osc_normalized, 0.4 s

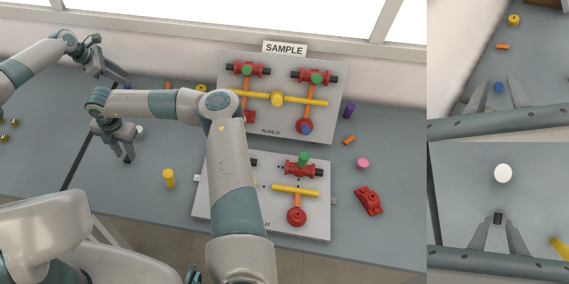R 531 196 41, 0 0 -100, -11 -99 0, 38. L 834 289 77, 28 -51 -81, -87 -49 0, 43. Base. Camera 14 -218 964, 55 12 -83, 18 -98 -2

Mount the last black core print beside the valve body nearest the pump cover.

[0.006, 0.006, -0.122, -0.001, 0.002, 0.013, 0.41, 0.000, 0.000, 0.000, 0.000, 0.000, 0.000, 0.33, 0.000, 0.000, 0.000]
